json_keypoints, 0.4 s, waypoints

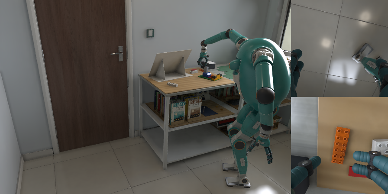R 338 -712 853, -3 -3 -100, 74 67 -5, 53, tips 0 -41 141, 12 29 131, -12 28 131. L -8 395 521, 0 -1 -100, 67 -75 1, 126, tips 0 75 145, 12 -74 147, -12 -74 147. Base. Camera 538 1809 1480, 16 -91 -38, -99 -17 0
{"right": {"points": [341.9, -707.6, 972.5, 311.3, -736.0, 854.3, 364.9, -687.2, 851.0], "thumb": [0.0, -41.1, 141.2], "index": [11.5, 29.1, 131.4], "middle": [-11.5, 28.1, 131.1]}, "left": {"points": [-8.0, 396.5, 641.0, 41.0, 340.9, 521.6, -56.3, 450.0, 520.4], "thumb": [0.0, 75.1, 145.5], "index": [11.5, -74.0, 146.6], "middle": [-11.5, -74.0, 146.6]}, "base": [0.0, 0.0, 0.000]}

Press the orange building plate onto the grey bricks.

{"right": {"points": [339.6, -708.9, 959.7, 314.3, -723.1, 840.2, 360.7, -696.3, 839.3], "thumb": [0.0, -26.6, 129.8], "index": [11.5, 23.8, 130.2], "middle": [-11.5, 23.5, 130.5]}, "left": {"points": [-8.1, 396.3, 640.8, 40.9, 340.7, 521.4, -56.3, 449.7, 520.2]}, "base": [0.2, 0.1, 0.000]}
